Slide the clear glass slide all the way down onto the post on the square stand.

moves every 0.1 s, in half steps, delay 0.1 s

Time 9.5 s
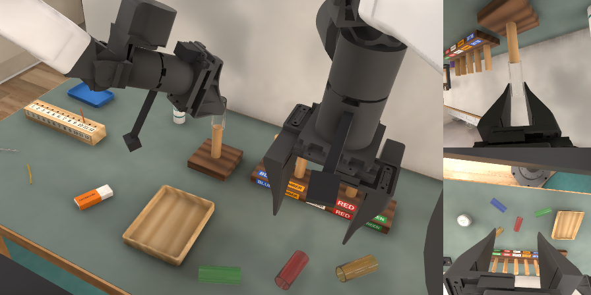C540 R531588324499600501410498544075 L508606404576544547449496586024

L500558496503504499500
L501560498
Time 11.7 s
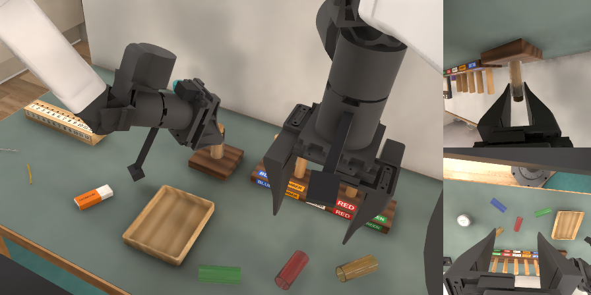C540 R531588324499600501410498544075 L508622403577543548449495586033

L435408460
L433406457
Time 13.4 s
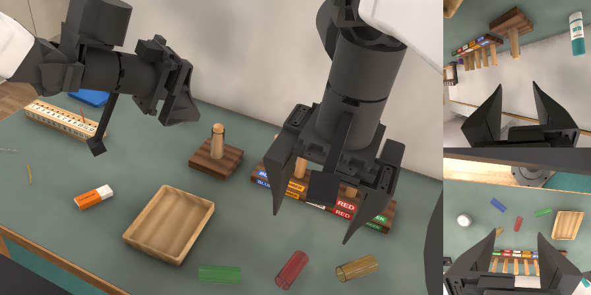C540 R531588324499600501410498544075 L496601396577542548449495586055

done
